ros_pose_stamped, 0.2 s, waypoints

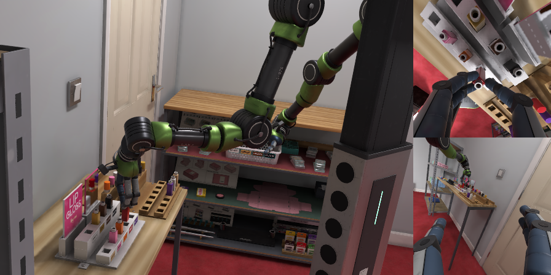R 469 -90 113, -3 100 1, 90 2 43, 126, tips 0 -75 146, 12 74 147, -12 74 147. L 230 655 96, -3 0 -100, 100 -5 -3, 11, tips 0 13 145, 12 -14 147, -12 -15 147. Base. Camera -835 1248 705, 74 -60 -31, -61 -79 10
right_pose: {position: {x: 0.4689, y: -0.0901, z: 0.1134}, orientation: {x: -0.366, y: -0.599, z: -0.595, w: 0.390}}
right_gripper: {position: 0.1261}
right_thumb: {thumb_x: 0.0000, thumb_y: -0.0749, thumb_z: 0.1456}
right_index: {index_x: 0.0115, index_y: 0.0737, index_z: 0.1467}
right_middle: {middle_x: -0.0115, middle_y: 0.0737, middle_z: 0.1467}
left_pose: {position: {x: 0.2297, y: 0.6548, z: 0.0959}, orientation: {x: -0.723, y: -0.690, z: 0.011, w: 0.008}}
left_gripper: {position: 0.0107}
left_thumb: {thumb_x: 0.0000, thumb_y: 0.0132, thumb_z: 0.1449}
left_index: {index_x: 0.0115, index_y: -0.0142, index_z: 0.1466}
left_middle: {middle_x: -0.0115, middle_y: -0.0149, middle_z: 0.1469}
base: {forward: 0.0000, left: 0.0000, turn_left: 0.000}

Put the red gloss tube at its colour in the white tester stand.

right_pose: {position: {x: 0.4693, y: -0.0910, z: 0.1133}, orientation: {x: -0.365, y: -0.602, z: -0.593, w: 0.392}}
right_index: {index_x: 0.0115, index_y: 0.0736, index_z: 0.1468}
right_middle: {middle_x: -0.0115, middle_y: 0.0736, middle_z: 0.1468}
left_pose: {position: {x: 0.2294, y: 0.6562, z: 0.0919}, orientation: {x: -0.723, y: -0.691, z: 0.010, w: 0.011}}
left_gripper: {position: 0.0000}
left_thumb: {thumb_x: 0.0000, thumb_y: -0.0022, thumb_z: 0.1378}
left_index: {index_x: 0.0115, index_y: -0.0005, index_z: 0.1409}
left_middle: {middle_x: -0.0115, middle_y: -0.0026, middle_z: 0.1421}
base: {forward: -0.0004, left: 0.0001, turn_left: 0.000}
